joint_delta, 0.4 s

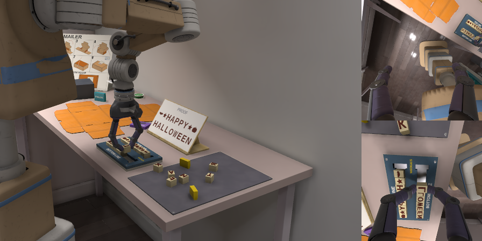R joints 83 22 -111 107 -69 -14 23, 314 -180 49, 0 0 -100, -88 48 0, 16, tips 0 -17 145, 0 16 146. L joints 134 31 -93 126 -83 41 -84, 282 203 368, 0 0 -100, 0 -100 0, 126, tips 0 75 146, 0 -74 147. Torso joints 567. Base. Camera -636 -821 515, 85 41 -32, 44 -90 1

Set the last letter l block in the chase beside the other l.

R476480493451518493476485t500523489i500466481 B500500500
